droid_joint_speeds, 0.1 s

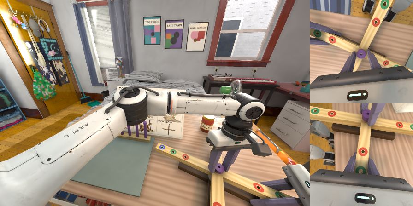R joints 104 61 -120 99 129 -52 112, 467 -206 21, 3 57 -82, 100 -6 0, 35. L joints 100 -5 -95 65 102 -89 99, 475 -80 89, 0 0 -100, -50 87 0, 45. Torso joints 348. Base. Camera 154 38 476, 82 37 -43, 41 -91 0

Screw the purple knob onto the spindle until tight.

[0.00, 0.00, 0.00, 0.00, 0.00, 0.00, 0.00, 0.82, 0.01, 0.00, -0.02, 0.00, 0.01, 0.02, 1.94, 0.65, 0.001, 0.000, 0.000, 0.00]
